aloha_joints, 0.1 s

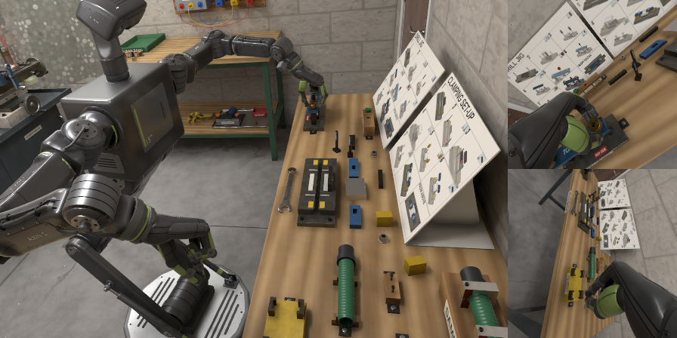R joints 54 85 -32 95 107 -75 -64, 452 -449 201, 35 -20 -91, 40 91 -4, 0, tips 14 37 123, 19 48 125, 6 44 68, -10 41 60, -22 40 55. L joints 72 92 -71 108 76 -57 26, 442 464 99, -1 -1 -100, -100 -8 1, 28, tips 16 -26 124, 24 -68 125, 5 -68 125, -9 -41 60, -21 -41 53. Torso joints 392. Base. Camera 748 -837 703, -34 77 -54, 94 33 -12
[1.252, 1.599, -1.240, 1.890, 1.325, -0.992, 0.452, 0.29, 0.016, -0.026, 0.124, 0.024, -0.068, 0.125, 0.005, -0.068, 0.125, -0.009, -0.041, 0.060, -0.021, -0.041, 0.053, 0.936, 1.478, -0.555, 1.666, 1.873, -1.315, -1.125, 0.00, 0.014, 0.037, 0.123, 0.019, 0.048, 0.125, 0.006, 0.044, 0.068, -0.010, 0.041, 0.060, -0.022, 0.040, 0.055, 0.392, 0.000, 0.000, 0.000]

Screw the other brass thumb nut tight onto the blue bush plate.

[1.242, 1.542, -1.217, 1.978, 1.048, -1.212, 0.990, 0.28, 0.015, -0.025, 0.124, 0.024, -0.068, 0.125, 0.005, -0.068, 0.125, -0.009, -0.041, 0.060, -0.021, -0.041, 0.054, 0.936, 1.478, -0.555, 1.666, 1.873, -1.315, -1.125, 0.00, 0.015, 0.040, 0.122, 0.019, 0.051, 0.125, 0.006, 0.044, 0.068, -0.010, 0.042, 0.061, -0.021, 0.040, 0.055, 0.392, 0.000, 0.000, 0.001]
